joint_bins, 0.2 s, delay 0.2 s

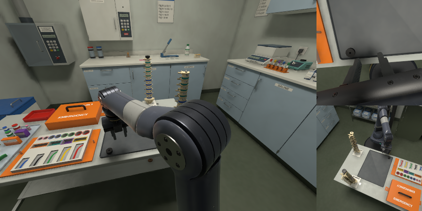R joints -30 22 74 -3 77 20, 472 224 112, 13 2 -99, 18 -98 1, 39. Torso joints 232. Base. Head -12 32. Camera 28 135 540, 83 -18 -53, -21 -98 0

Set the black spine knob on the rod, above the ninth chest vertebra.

121 143 115 130 136 130 91 128 128 128 128 128 128
